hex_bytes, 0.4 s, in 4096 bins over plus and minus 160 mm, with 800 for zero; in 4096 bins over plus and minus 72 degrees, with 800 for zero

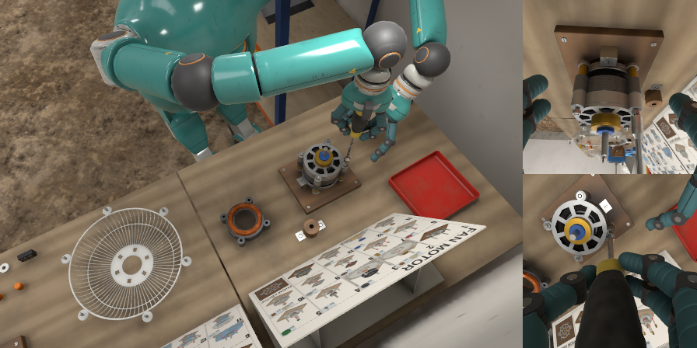R 179 677 460, 1 100 0, 99 -1 -11, 15, tips 0 -17 145, 12 15 145, -12 16 146. L 223 804 525, -50 82 -28, 48 -1 -88, 105, tips 0 61 146, 12 -60 147, -12 -61 147. Base. Camera 930, -2 88 47, 100 3 0

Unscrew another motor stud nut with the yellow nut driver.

8137F47FE8007FDDB6FF080080080080080080080080080080080080080080080029F800800800800800800800800800800800800
